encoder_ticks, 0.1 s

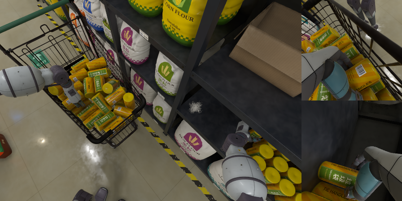R joints 64 52 -76 63 -18 -40 36, 839 -675 805, 30 -87 -39, 94 33 -2, 51, tips 21 21 153, 29 92 154, 5 93 154. L joints 58 60 -70 87 80 -67 -87, 573 448 715, 13 41 -90, 30 85 43, 83, tips 21 -7 153, 30 -109 155, 5 -110 154. Torso joints 527. Base. Camera 349 -226 1675, 42 19 -89, 44 -90 2
2781,2641,1179,2762,1841,1594,2457,51,21,21,153,29,92,154,5,93,154,2711,2727,1250,3039,2961,1290,1064,83,21,-7,153,30,-109,155,5,-110,154,527,0,0,2048

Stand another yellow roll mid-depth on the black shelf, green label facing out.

2782,2641,1179,2762,1841,1593,2456,35,23,45,149,29,78,151,6,83,152,2710,2726,1251,3033,2964,1291,1057,83,21,-7,153,30,-109,155,5,-109,154,527,0,0,2048
